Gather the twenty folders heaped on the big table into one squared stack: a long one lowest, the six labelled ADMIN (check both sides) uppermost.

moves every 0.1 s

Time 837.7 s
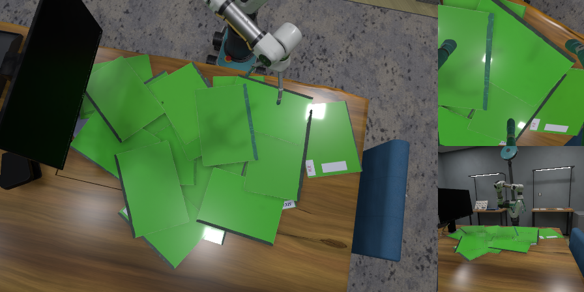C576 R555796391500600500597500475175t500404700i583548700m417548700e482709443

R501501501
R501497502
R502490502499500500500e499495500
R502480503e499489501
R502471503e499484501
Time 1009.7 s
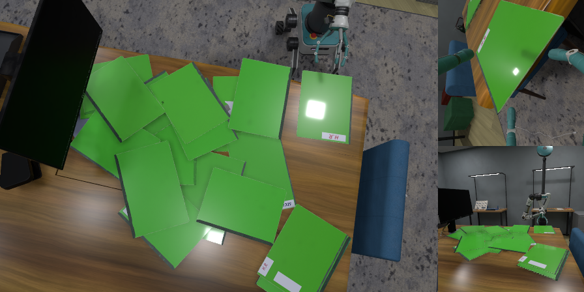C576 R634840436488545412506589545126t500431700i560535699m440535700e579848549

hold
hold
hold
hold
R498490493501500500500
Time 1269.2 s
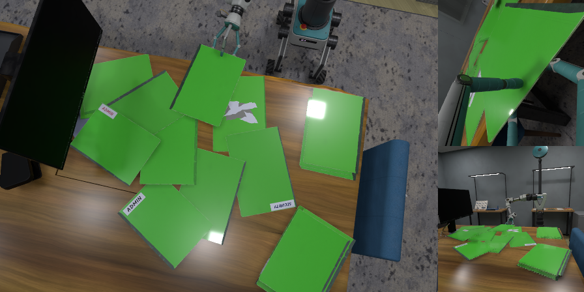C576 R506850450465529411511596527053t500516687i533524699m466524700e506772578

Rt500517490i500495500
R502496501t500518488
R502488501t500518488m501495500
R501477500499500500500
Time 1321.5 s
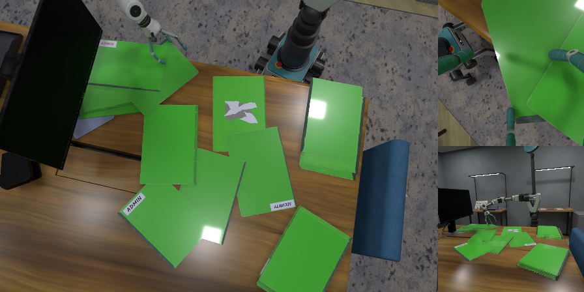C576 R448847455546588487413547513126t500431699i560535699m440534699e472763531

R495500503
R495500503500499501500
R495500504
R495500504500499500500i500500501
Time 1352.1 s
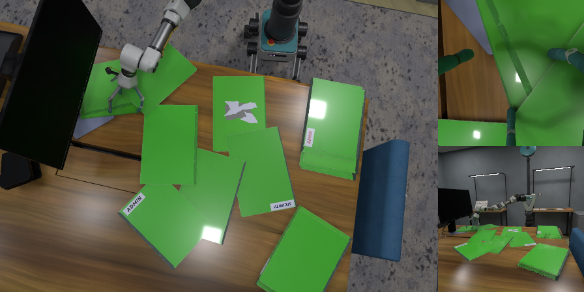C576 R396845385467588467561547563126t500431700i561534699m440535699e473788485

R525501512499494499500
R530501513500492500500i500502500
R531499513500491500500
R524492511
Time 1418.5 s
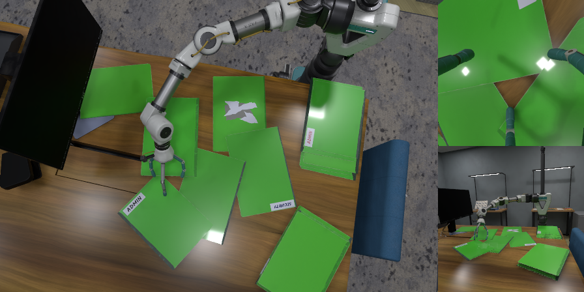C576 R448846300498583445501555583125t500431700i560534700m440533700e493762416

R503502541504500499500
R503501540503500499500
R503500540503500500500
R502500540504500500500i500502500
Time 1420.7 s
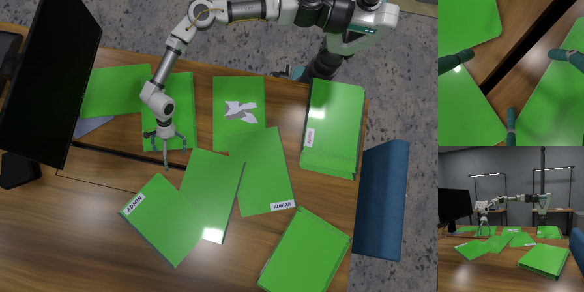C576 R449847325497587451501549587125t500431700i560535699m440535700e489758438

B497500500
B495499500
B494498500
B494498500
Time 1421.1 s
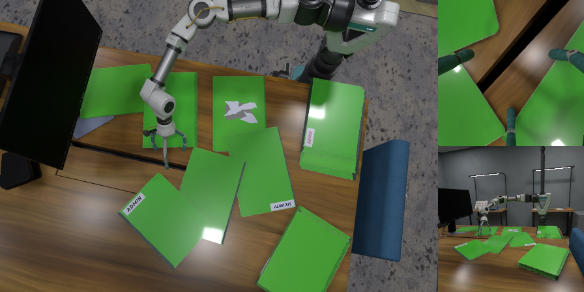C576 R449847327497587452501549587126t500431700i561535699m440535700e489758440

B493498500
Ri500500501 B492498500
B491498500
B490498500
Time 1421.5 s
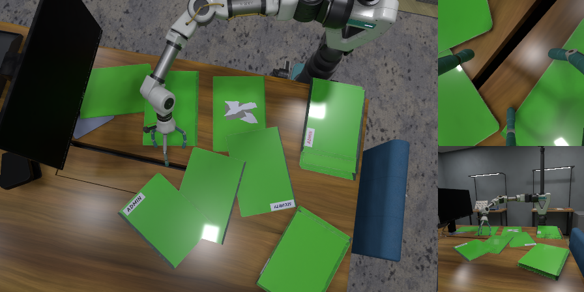C576 R449847331497587452501549587126t500431700i561535700m440534700e489758444

Ri499500500 B490498500
B490498500
Ri499500499 B490498500
Ri500501499 B490498500
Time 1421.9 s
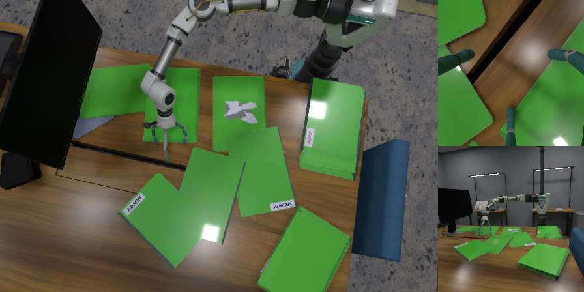C576 R449847336497587451501549587125t500431700i559534700m440534700e489758448

B491498500
B492498500
B493498500
B494498500
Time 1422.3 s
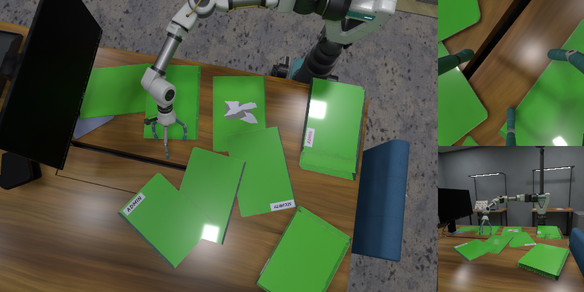C576 R449847339497587451501549587125t500431700i560534699m440534700e489758452

B495499500
Rm500501499 B496499500
hold
B498500500
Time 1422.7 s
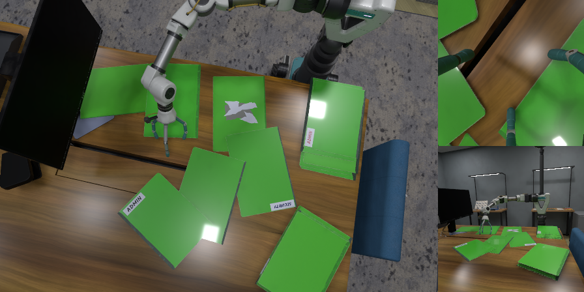C576 R449847341497587451501549587125t500431700i560534699m440534699e489758454

B491498500
B478495501
Rm499501501 B464491501
B456489500
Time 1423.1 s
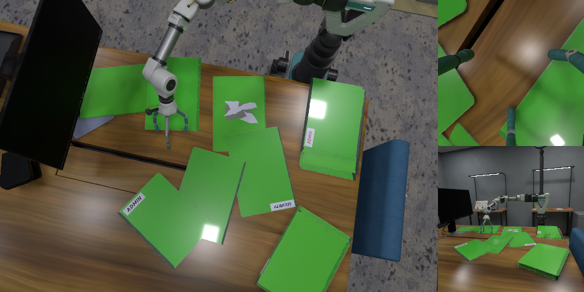C576 R450847352497588452501548588125t500431700i560535699m440535699e490758463

B456489500
B464492500
B478496500
hold
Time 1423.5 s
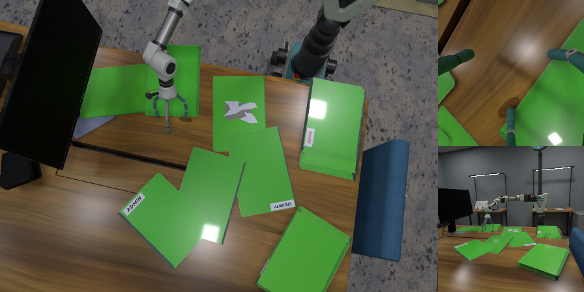C576 R449847366498587451501549587125t500431700i560534699m440534700e490758478

hold
Rm500500499
Rm500501499
hold
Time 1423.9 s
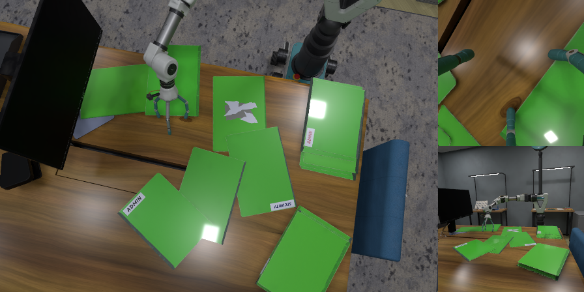C576 R450847365498587452501548587125t500431700i560535699m440535699e490758478

hold
hold
Rm500500501
hold
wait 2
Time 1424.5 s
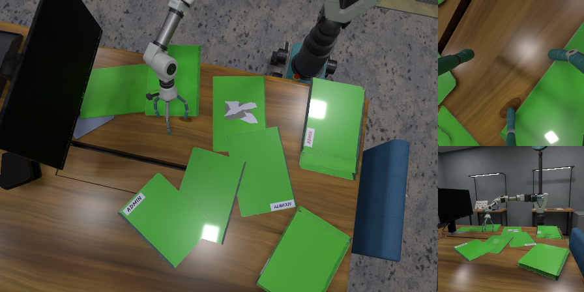C576 R450847365498587451501549587126t500431700i560535699m440535700e490758478

R502486501500501499500
R504474498500500499500
R516472485495497499500
R531481469490492499500
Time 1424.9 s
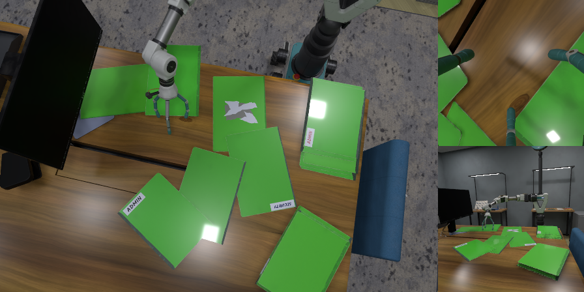C576 R452840362499586449500551586126t500431700i560535699m440535700e490757479

R543492455485488499500
R548499448482486499500
R551503446480485498500
R550505445480485497500
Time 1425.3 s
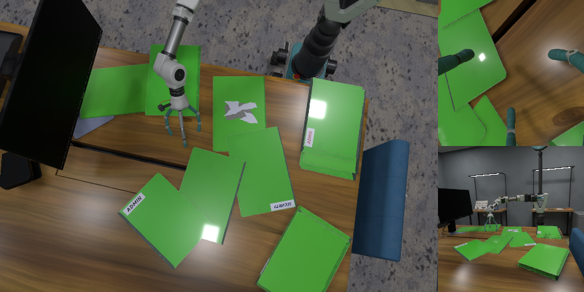C576 R469839344511574434488567573126t500431700i560535699m440535700e490761475

R550506445480485496500
R549506444480485495500e509535467
R548506446480485495500
R545505449482486494500
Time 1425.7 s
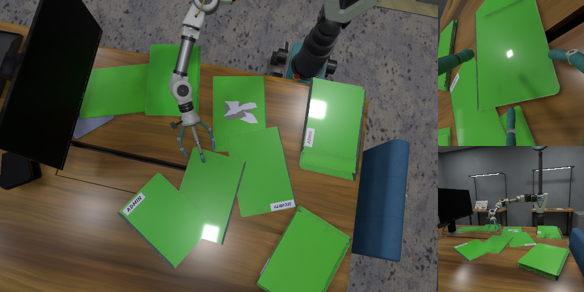C576 R486840324528557423481582554126t500431700i560535699m440535700e493771465

R538505458485489495500
R529503468488492496500
R518502481
R509500492496498499500
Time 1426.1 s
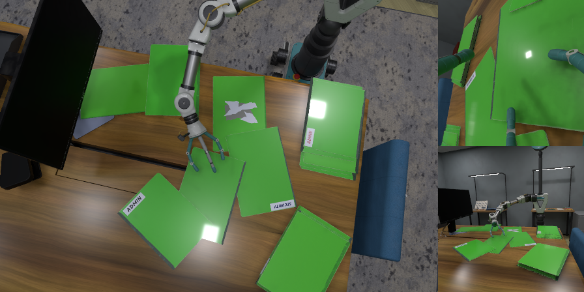C576 R496840314537546420481589542126t500431700i560535699m440535700e498781455

R504500498
hold
hold
hold
B498499498
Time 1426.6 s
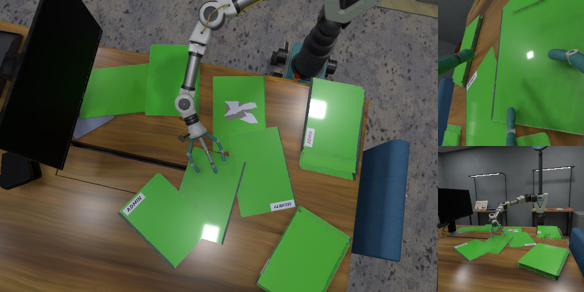C576 R496840313538545419481589541126t500431700i560535699m440535700e498782455

B490497491
B479495482
B468492473
B458490465
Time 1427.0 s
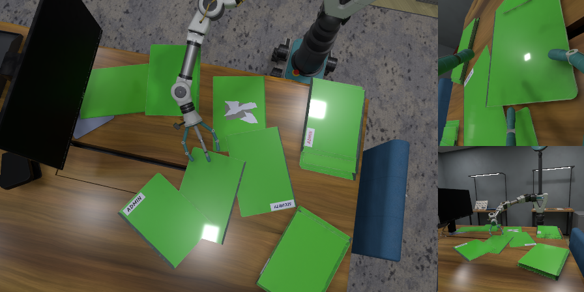C576 R488840329533546418483589542126t500431700i560535699m440535700e497782471

B450488459
B444487453
B440487449
B437487446
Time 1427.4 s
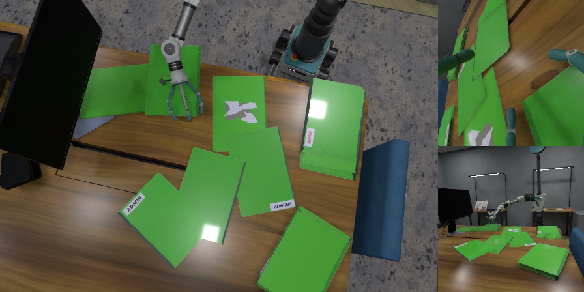C576 R467840377522545414489589544126t500431700i560535699m440535700e497782515

B436487446
B437487447
B441487450
B447488454
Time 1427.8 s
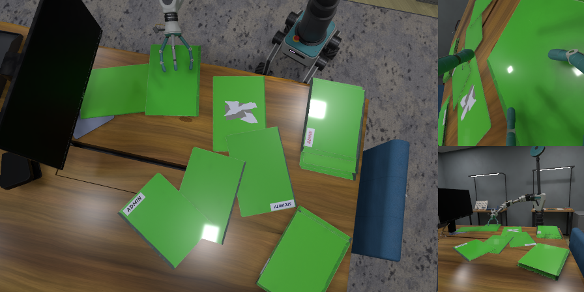C576 R454840434507545411496589545126t500431700i560535699m440535700e505782566

B454490461
B463491468
B473493476
B484496485
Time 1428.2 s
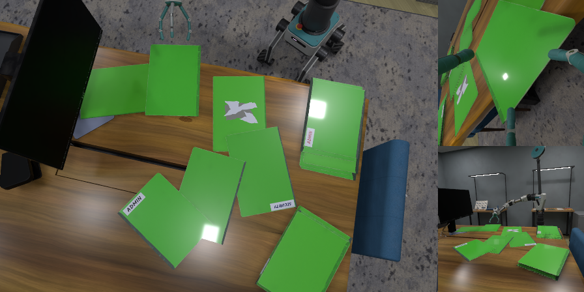C576 R450840470498545411501589545126t500431700i560535699m440535700e514782596

hold
hold
hold
hold
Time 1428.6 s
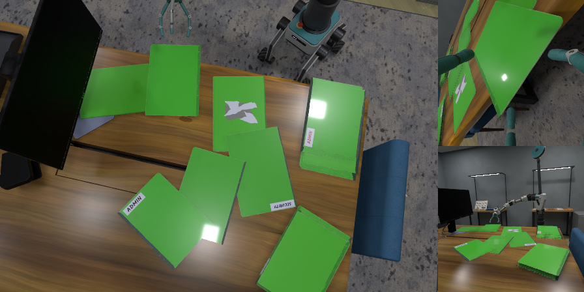C576 R450840473498546411501589546126t500431700i560535699m440535700e516782599

hold
hold
hold
hold
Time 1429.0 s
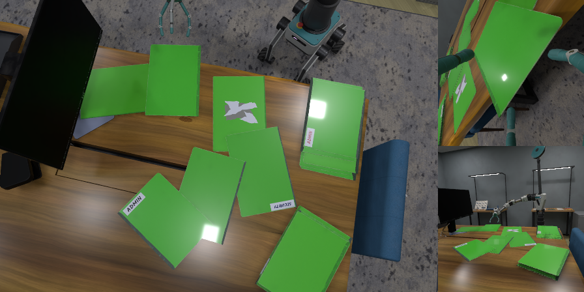C576 R450840473498546411501589545126t500431700i560535699m440535700e515782599

R502511500496500500500t500503500i497497501m502499500
R503524500492499500500t500508500i492495501m507496500
R504536500489499500500t500512500i489494500m509494500
R503538499487500501500t500512500i491495500m509494500
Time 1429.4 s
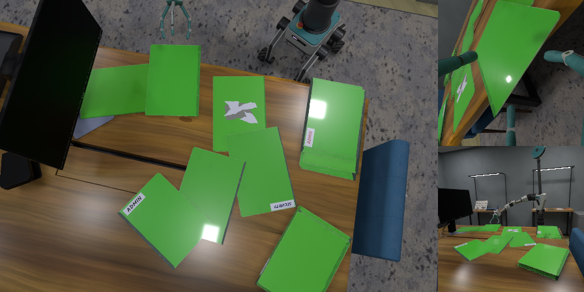C576 R451846473499539408501592539110t500439700i553530700m446531700e517789597

R503531493489500501500t500512500i491494500m510494500
R503521487492500501500t500512500i490494500m510495500
R502510480t500512500i490494500m510495500
R502504478t500511500i490494500m510494500
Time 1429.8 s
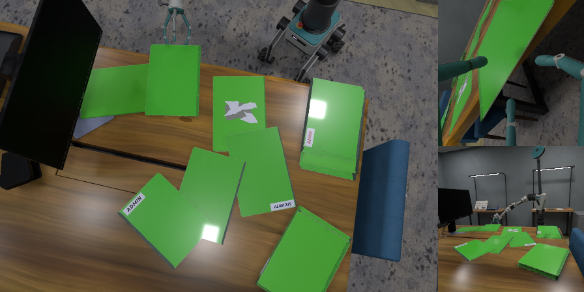C576 R451854469499530404500596530082t500455700i541523700m458525700e521800589

R501500477t500505500i496498500m509495500
R501499478t500503500i495498500m504497500
R501496481t500503499i496498499m503499499
R501493485t500509498i490494498m508495498
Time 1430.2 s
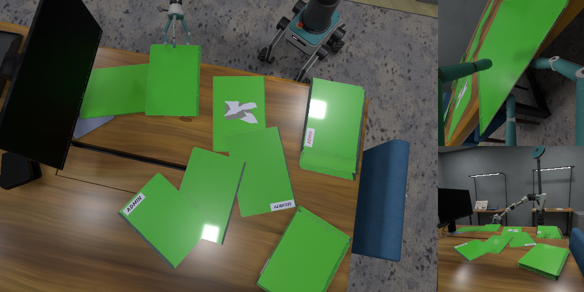C576 R451854461499529404500596529066t500461699i534520700m465520700e522801581

R502490491t500501500i499499500m501499500
R502490496t500497501
R502492499t500495501
Ri502501500
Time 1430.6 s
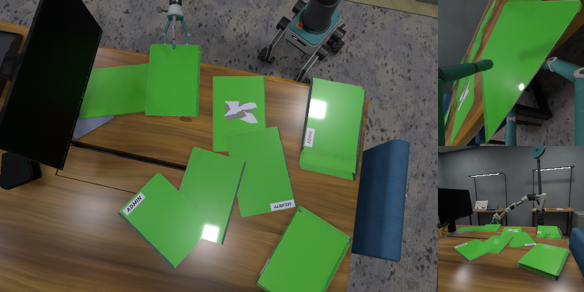C576 R451851459498529404500596529063t500462700i533519700m467519700e521800580

hold
hold
Rt500514500
Rt500513500
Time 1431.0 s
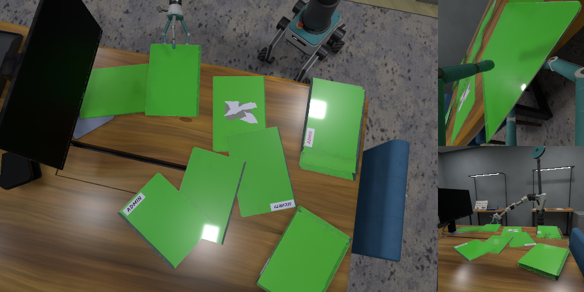C576 R451850459499529404500596529060t500469700i533519699m466520700e521800581

Rt500522495
Rt500521494
Rt500521493
Rt500517495
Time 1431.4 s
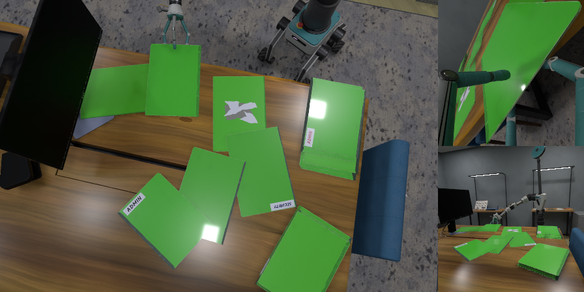C576 R451850459499529404500596529042t500495693i533519699m466520700e521800581

Rt500515495
Rt500514496
Rt500513496
Rt500513496
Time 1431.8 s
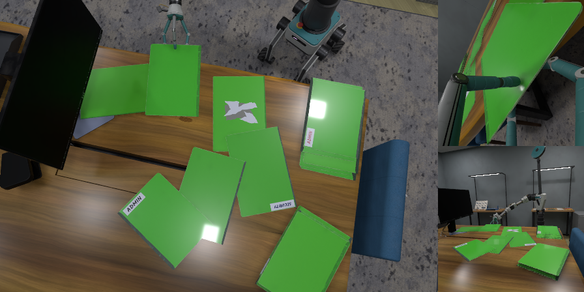C576 R451850459499529404500596529047t500511688i533520699m466521700e521800581

Rt500514494
Rt500515492
Rt500516490
Rt500518488
